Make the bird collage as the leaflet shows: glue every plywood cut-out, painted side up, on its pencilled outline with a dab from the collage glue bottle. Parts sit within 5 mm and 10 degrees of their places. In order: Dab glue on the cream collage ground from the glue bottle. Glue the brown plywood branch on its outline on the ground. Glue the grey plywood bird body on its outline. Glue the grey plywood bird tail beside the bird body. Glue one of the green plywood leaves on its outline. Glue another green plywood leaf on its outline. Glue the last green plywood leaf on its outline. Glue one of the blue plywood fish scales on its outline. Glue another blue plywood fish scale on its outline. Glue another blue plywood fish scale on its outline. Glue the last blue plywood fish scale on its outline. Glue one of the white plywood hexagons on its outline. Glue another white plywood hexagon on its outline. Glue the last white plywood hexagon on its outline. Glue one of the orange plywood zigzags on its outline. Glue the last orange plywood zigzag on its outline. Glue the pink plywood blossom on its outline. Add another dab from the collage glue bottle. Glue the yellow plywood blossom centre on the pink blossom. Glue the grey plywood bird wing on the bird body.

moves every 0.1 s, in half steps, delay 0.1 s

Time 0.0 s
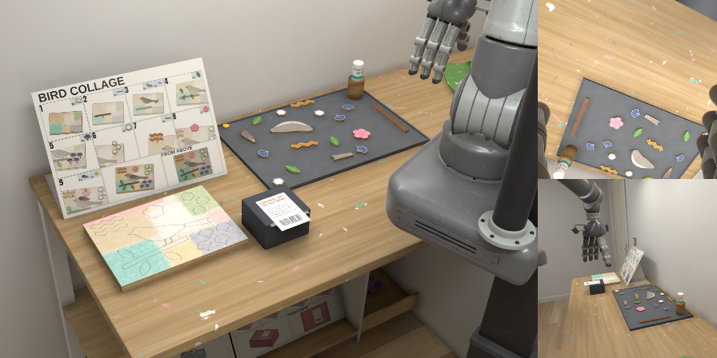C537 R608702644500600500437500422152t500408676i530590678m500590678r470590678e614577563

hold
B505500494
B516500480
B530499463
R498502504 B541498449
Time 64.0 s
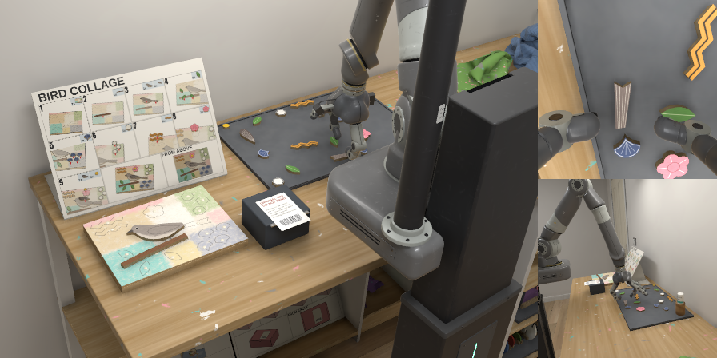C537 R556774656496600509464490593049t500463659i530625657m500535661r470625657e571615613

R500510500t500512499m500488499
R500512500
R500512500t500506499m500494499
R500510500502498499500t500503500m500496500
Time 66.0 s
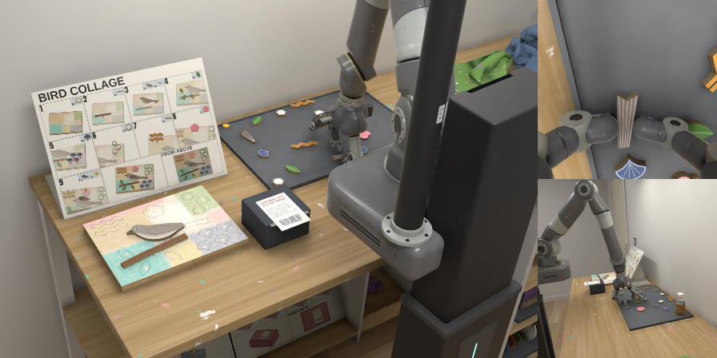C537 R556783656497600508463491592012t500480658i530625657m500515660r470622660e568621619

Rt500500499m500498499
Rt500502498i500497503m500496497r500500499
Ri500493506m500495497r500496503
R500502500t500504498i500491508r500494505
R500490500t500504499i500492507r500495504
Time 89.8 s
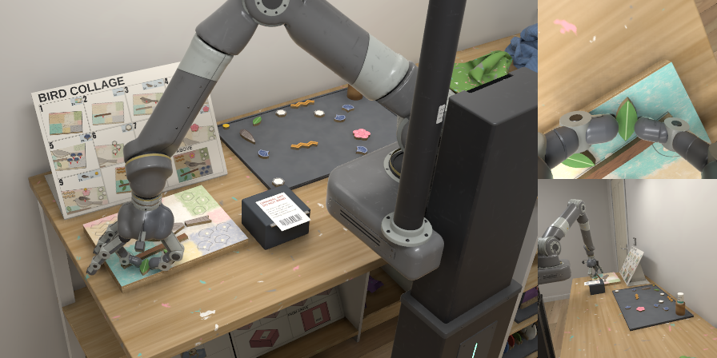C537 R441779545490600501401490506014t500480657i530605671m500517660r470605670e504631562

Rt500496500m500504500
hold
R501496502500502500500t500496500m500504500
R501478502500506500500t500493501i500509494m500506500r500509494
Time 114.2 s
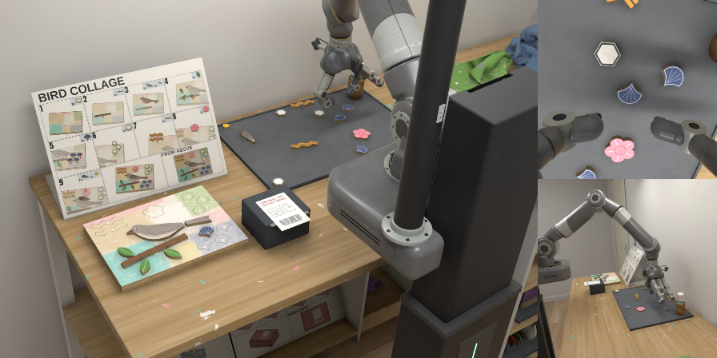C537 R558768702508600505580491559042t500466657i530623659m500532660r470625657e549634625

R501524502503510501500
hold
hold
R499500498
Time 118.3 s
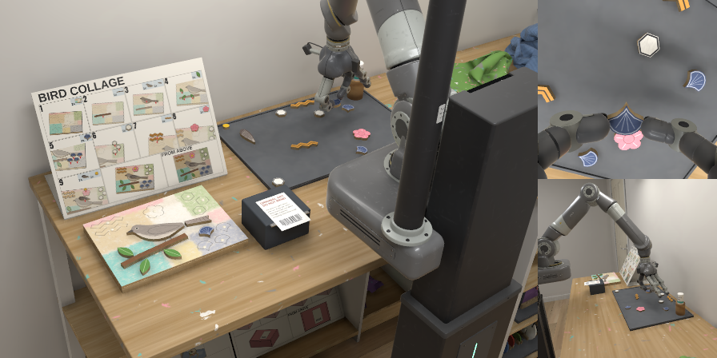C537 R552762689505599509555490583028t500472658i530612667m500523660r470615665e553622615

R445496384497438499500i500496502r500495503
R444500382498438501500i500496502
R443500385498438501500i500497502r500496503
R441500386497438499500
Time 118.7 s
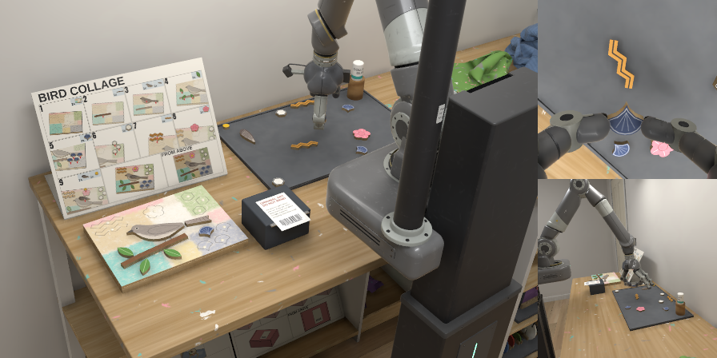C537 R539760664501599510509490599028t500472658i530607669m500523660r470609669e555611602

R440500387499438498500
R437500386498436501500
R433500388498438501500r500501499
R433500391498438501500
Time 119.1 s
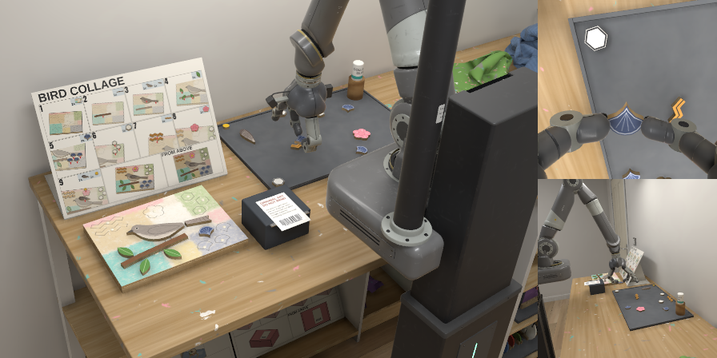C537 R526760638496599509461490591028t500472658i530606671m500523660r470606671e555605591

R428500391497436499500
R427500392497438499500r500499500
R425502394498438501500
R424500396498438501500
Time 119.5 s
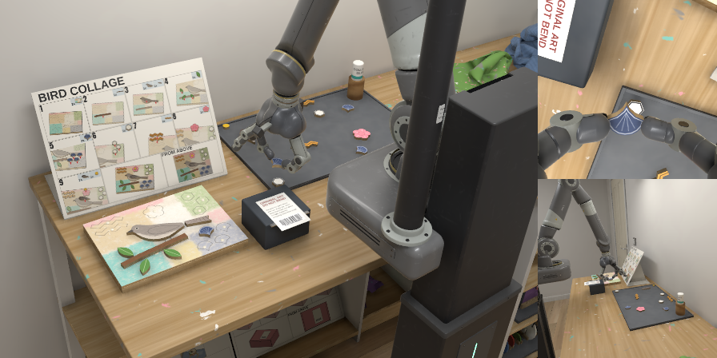C537 R510760613493600506422490562028t500472658i530605671m500523660r470607670e551603583

R421500398498438501500
R419500399498438501500
R419502399498438501500
R419502399498438501500
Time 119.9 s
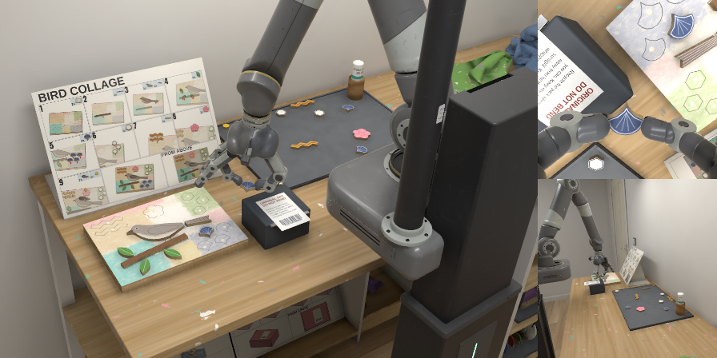C537 R492760590491600502402491517028t500472658i530605671m500523660r470606671e544604577

R424514408498442501500
R434528419498446501500
R452544441498454501500
R470554462498462501500
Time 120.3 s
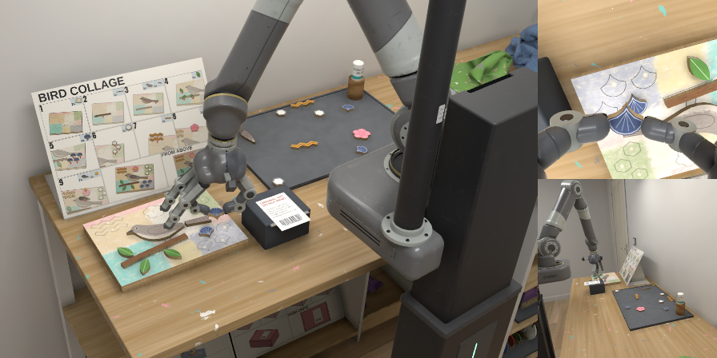C537 R476763569491600498405491471028t500472658i530605671m500523660r470606671e532609576

R487552482498472501500
R494540494499480503500
R499520498499490503500
hold
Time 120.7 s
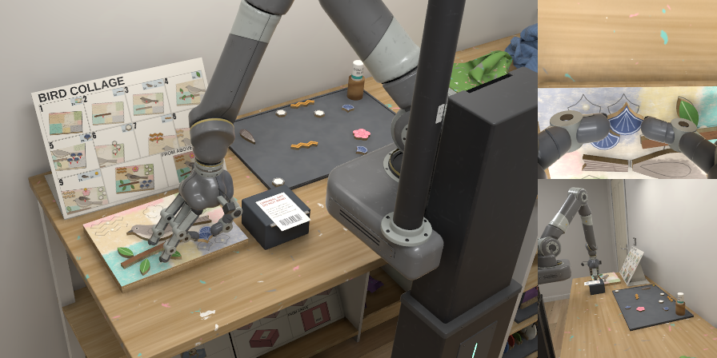C537 R471774563492600495414491450028t500472658i530605671m500523660r470606671e521618578

R503500501500500500500
hold
R500502500
R500510500500498500500
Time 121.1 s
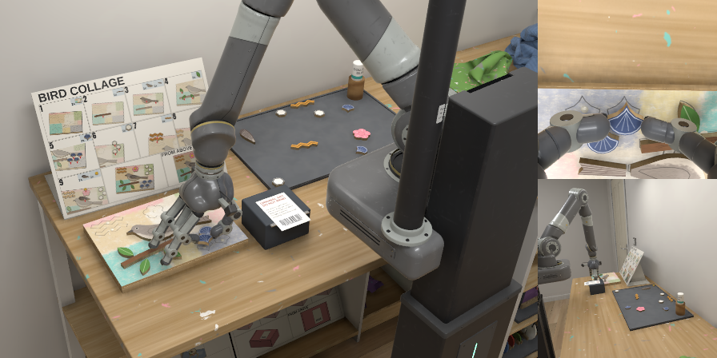C537 R471775563492600495415490448028t500472658i530605671m500523660r470606671e521618578

R503518501
R501518502
R501512502
R500506500
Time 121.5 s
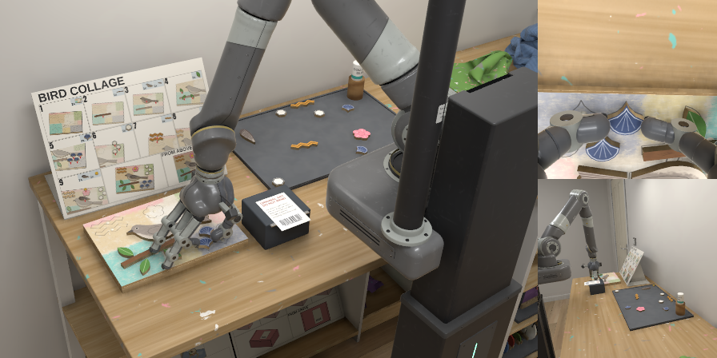C537 R472778563492600495415490448028t500472658i530605671m500523660r470606670e518620578

hold
hold
R500504500t500501500m500498499
Rt500500501m500499500
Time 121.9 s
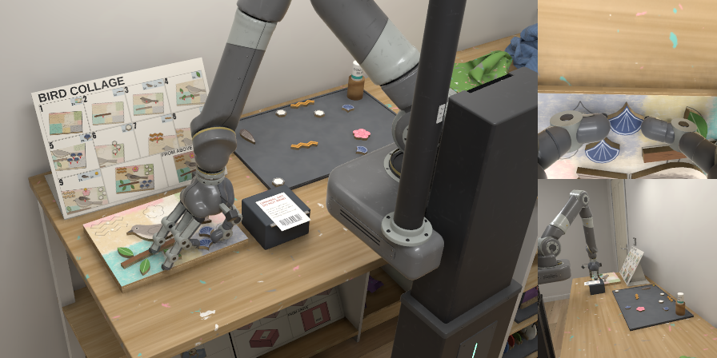C537 R472779563491599495415490448028t500472658i530605671m500523660r470606670e518620578

Rt500498500m500502500
Rt500497500m500503500
R500504500t500495500m500505500
Rt500497500
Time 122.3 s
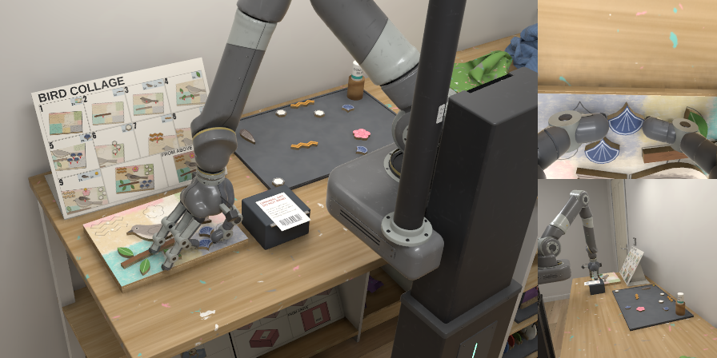C537 R472779563491599495416489448031t500470658i530605671m500525660r470607670e518620578

Rt500499500
R500498500
R501478502
R503454505
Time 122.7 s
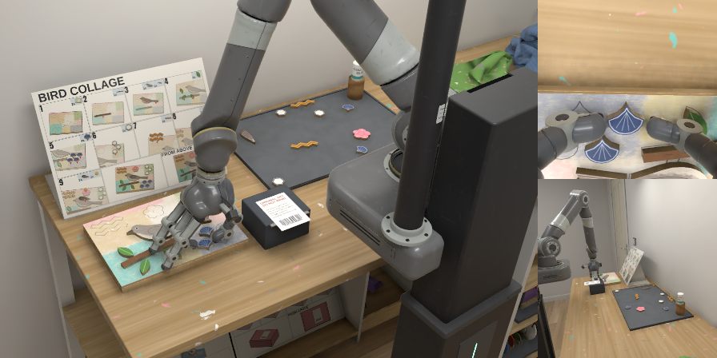C537 R472778563491599495415490448036t500468658i530605671m500528661r470606670e518620578

R508432521i500507495m500501500r500507496
R515422543i500513491r500512492
R524438577i500515490r500513491
R537464606i500511492r500511491
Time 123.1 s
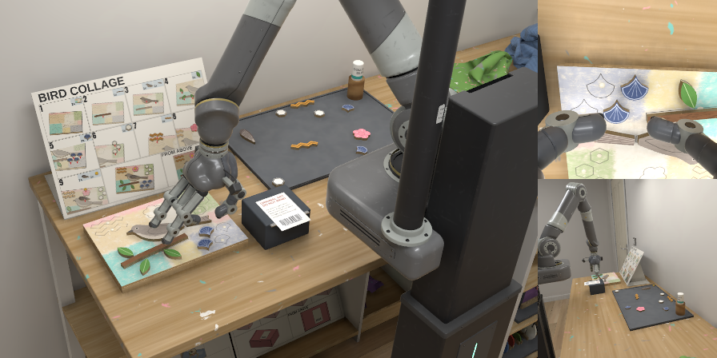C537 R474763570491599495416490447037t500468658i530614665m500529661r470614665e530612581

R551486617i500507494r500508494
R563496614i500504496r500505496
R575500606r500503498
R584500598i500502498
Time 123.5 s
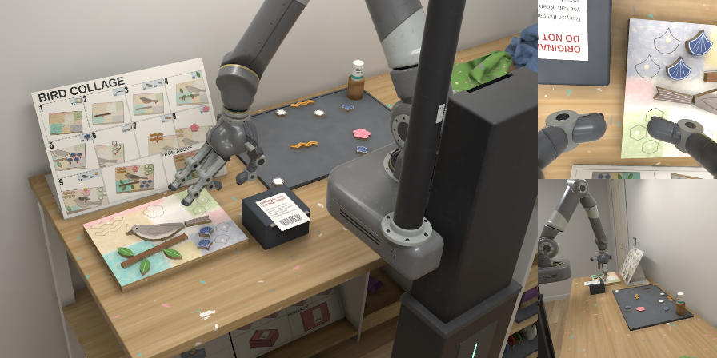C537 R486760595491599495415490448037t500468658i530623658m500529661r470624658e545609592

R592500592499508498500
R597500588495516496500
R597500586492524495500
R599502585491530494500
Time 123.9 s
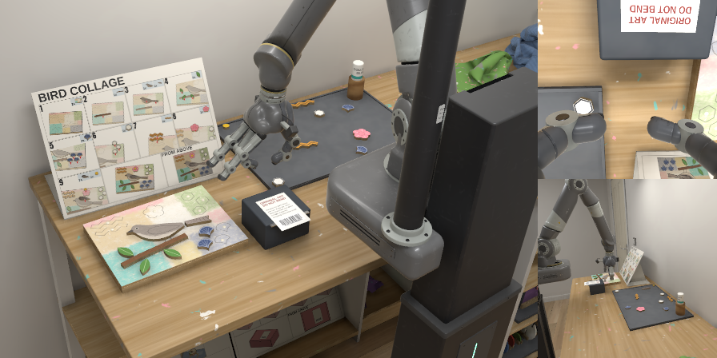C537 R507760616492599492411489455037t500468658i530624657m500529661r470625657e561608601

R601502581490530495500
R602500578491530496500
R605500579491530496500
R607500578489530497500
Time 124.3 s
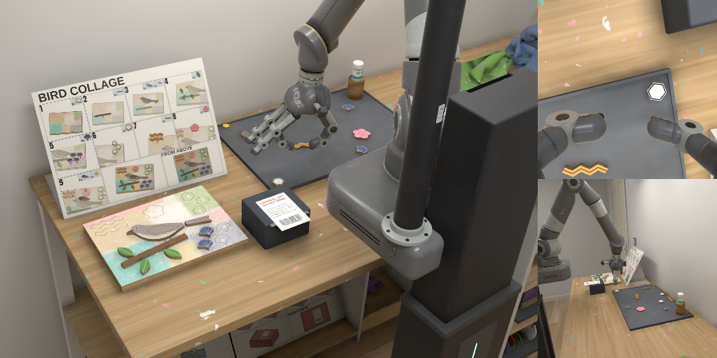C537 R530760634492599487403489478037t500468658i530624657m500529661r470625657e576610607

R604500577489530497500
R607502578489530497500e561524526
R602508574490530499500e559532532
R596518568490528499500e552536534
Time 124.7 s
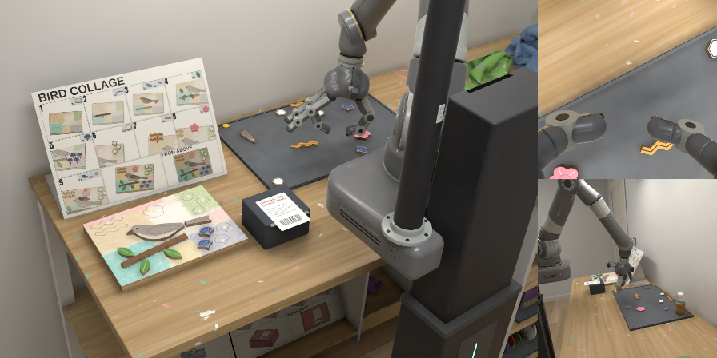C537 R554760651489597480401489502037t500468658i530624657m500529661r470625657e590614612

R576536554492524498500e539544540
R552552538493520500500
R527554521496516500500
R511544507497512499500
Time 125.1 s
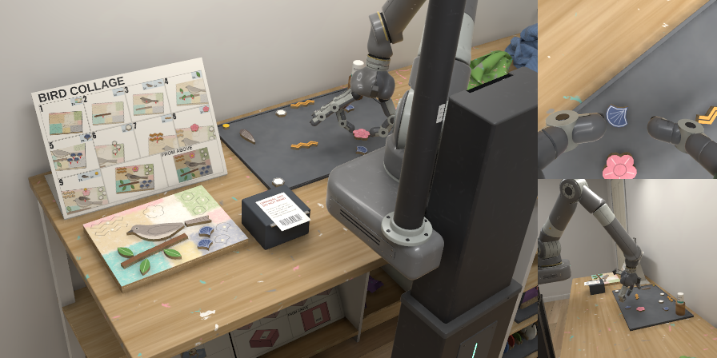C537 R569769662485596475403490521037t500468658i530624657m500529661r470625657e600624621

R501522502
R498506501
hold
hold
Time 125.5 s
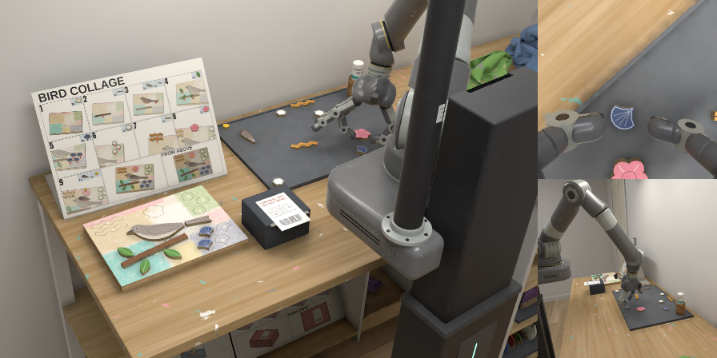C537 R569774663484595475403490524037t500468658i530624657m500529661r470625657e601629625

R501514497500502500500t500502500i500500501m500497499
R501530497t500503499i500496504m500495498r500496503
R500534500500502500500t500501500i500500501m500498499r500499500
R500530500t500501500m500501500r500501499
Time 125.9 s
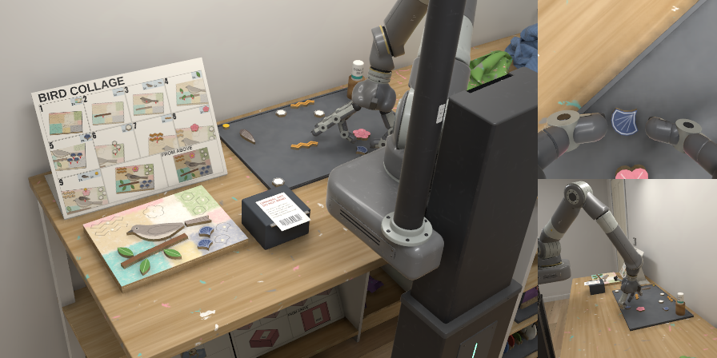C537 R569778662484595475404490525033t500470658i530623658m500526659r470622659e601631626

R499522498i500502498m500502501
R500516500
Ri500503497
hold
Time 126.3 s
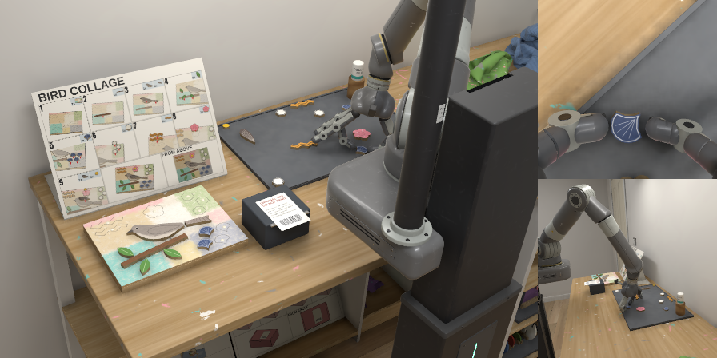C537 R569782662484595475404490526034t500470658i530622660m500527660r470625657e602634629

hold
Rt500504500i500503497m500496500
Rt500505500m500495500
R499502498501500502500m500495500
Rt500504500m500495500
Ri500503497m500495500
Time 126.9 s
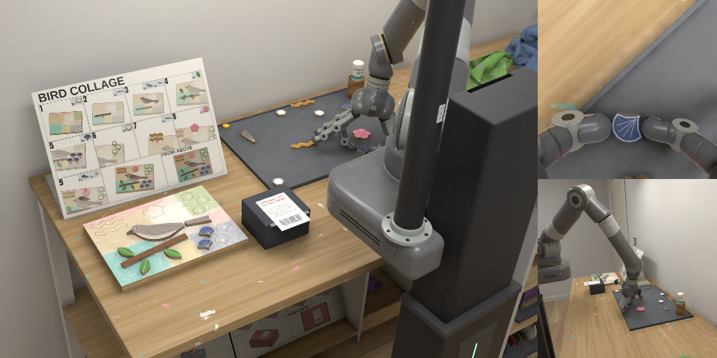C537 R570782662484596475404490526026t500474658i530622660m500523660r470625657e601634629

Rt500503500m500495500
Rt500503500m500495500
R500502500t500499500m500499500
Rt500501499i500502498m500497498r500497503
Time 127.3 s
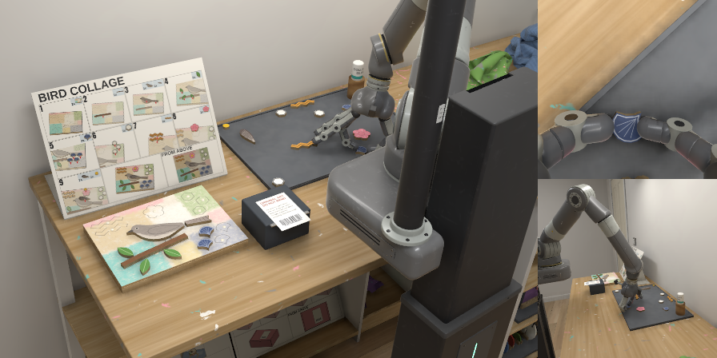C537 R569782662484596476404490525020t500476658i530621660m500519661r470625657e601634629

Ri500498501m500496498r500493506
R500500500t500503499i500496503m500495498r500493506
R500490500i500497503r500493505
R500476500i500499500r500494505
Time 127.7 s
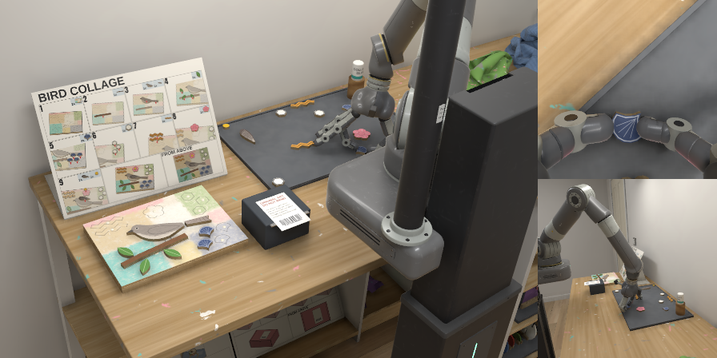C537 R569782662483596476404490526020t500475658i530614666m500519660r470619662e602634629

R499462498500494500500i500501499r500493505
R498452497500488500500i500499500r500493505
R490442492500484500500i500494504r500498502
R483432484500480500500r500498501
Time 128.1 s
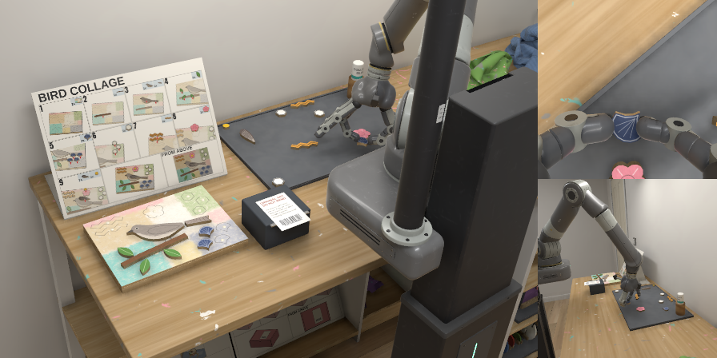C537 R569773662485596475402490520020t500476658i530613666m500518660r470611668e601629625

R472428470499476498500i500494504r500498501
R459430457497472499500i500496502r500499501
R440440441498468501500r500498501
R429452426498466501500
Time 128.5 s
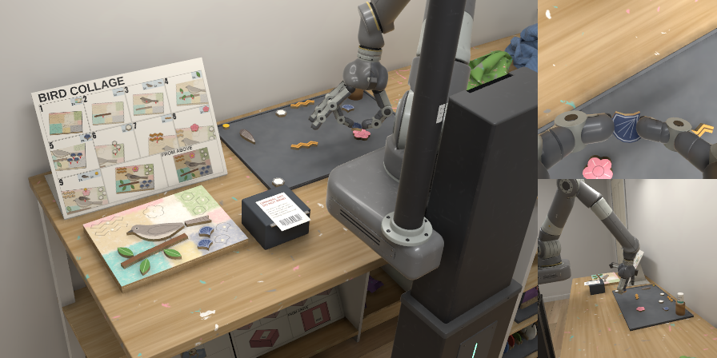C537 R562758654490596473401490500020t500475658i530606670m500518660r470610669e596618615

R421470417499466498500i500499500r500501499
R416484413499466498500r500499500
R415494412498466501500r500498501
R417498410498466501500
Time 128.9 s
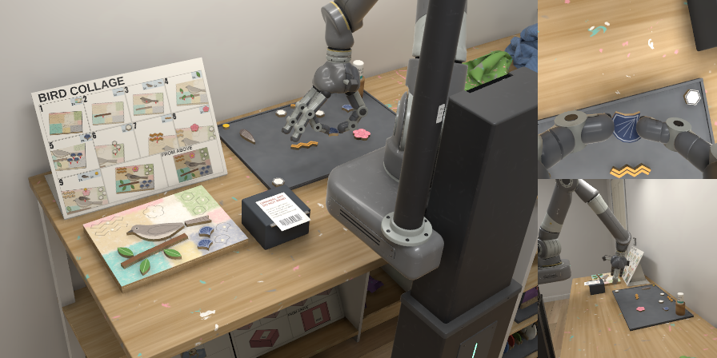C537 R544752635499596472404490473020t500475658i530605671m500518660r470608669e587610607

R418500412498466501500
R415500412498466501500
R415500412498466501500
R417500410498466501500
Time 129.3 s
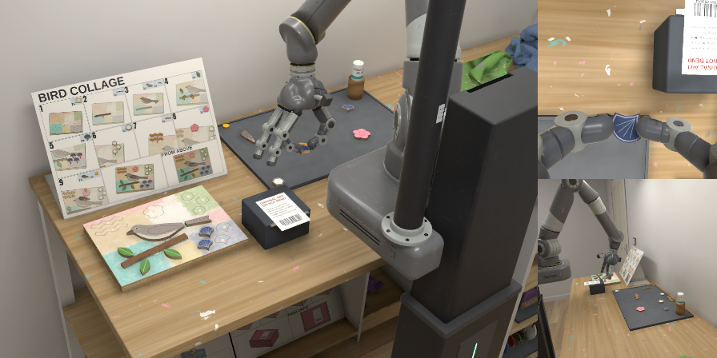C537 R525752615506596472415490448020t500476658i530605671m500518660r470606670e576608604

R417500410498466501500
R415500412500466500500
R416500413500466500500
R417504410498466501500
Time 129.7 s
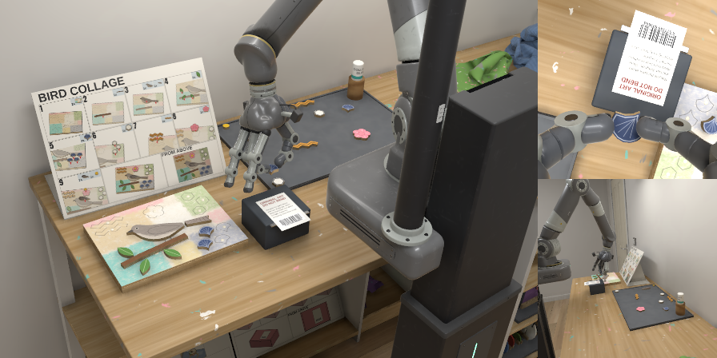C537 R506752595514596474432491428020t500475658i530605671m500518660r470606670e562610603

R419518414499466503500
R424532418499466503500
R436548431498468501500
R451562448498472501500e417560511
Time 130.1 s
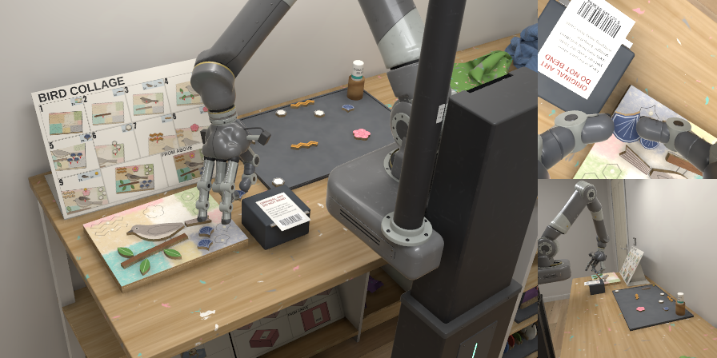C537 R489757576521595479454490412020t500476658i530605671m500518660r470606670e543617603

R467568466499476503500e434556510
R484564482501480502500e448548506
R493550493501486502500e464534503
R498536497499490503500
